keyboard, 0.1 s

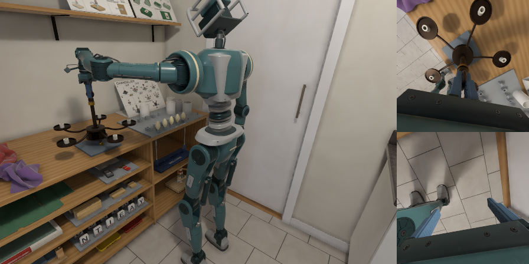R 278 939 1366, 0 100 0, 67 0 74, 110. L -565 313 1129, 0 100 0, -12 0 99, 7. Base. Camera 1421, 2 41 91, 100 -5 0

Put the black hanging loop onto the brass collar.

L> e12 x7
